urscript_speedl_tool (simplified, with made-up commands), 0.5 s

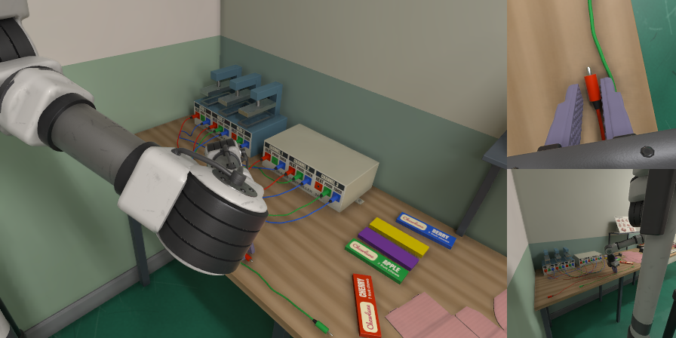R 21 613 550, 25 93 -26, -72 0 -69, 19. Base. Camera 631, 4 58 82, 100 -6 0

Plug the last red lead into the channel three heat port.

speedl(in_tool([0.000, 0.000, 0.000, 0.00, -0.02, 0.00]), a=5)
rq_move(255)
set_base([0.000, 0.000, 0.000])
